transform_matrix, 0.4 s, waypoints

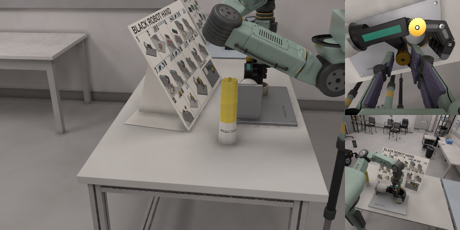R 412 -296 177, 0 0 -100, -26 -97 0, 30. Base. Camera 512 1155 609, 15 -89 -43, -99 -16 -2
matrix: 0.967 -0.255 0.004 0.412 -0.255 -0.967 0.000 -0.296 0.003 -0.001 -1.000 0.177; gripper: 0.030
base: 0.000 0.000 0.000

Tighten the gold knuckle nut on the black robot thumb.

matrix: 0.919 0.395 0.003 0.412 0.395 -0.919 0.001 -0.296 0.003 0.000 -1.000 0.176; gripper: 0.000
